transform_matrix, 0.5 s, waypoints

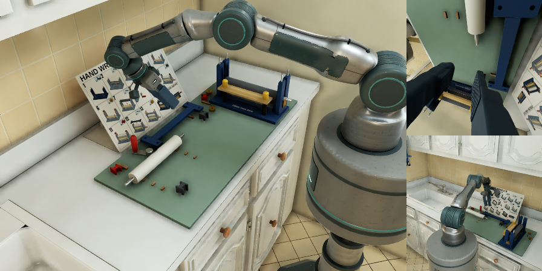R 663 -128 168, -47 -30 -83, 76 -61 -21, 33. Base. Camera 290 936 852, 18 -78 -60, -98 -22 -2
matrix: 0.447 0.759 -0.474 0.663 0.731 -0.615 -0.295 -0.128 -0.516 -0.215 -0.829 0.168; gripper: 0.033
base: 0.000 0.000 0.000

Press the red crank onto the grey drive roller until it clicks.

matrix: 0.109 0.980 -0.167 0.756 0.740 -0.192 -0.645 -0.023 -0.664 -0.053 -0.746 0.141; gripper: 0.032
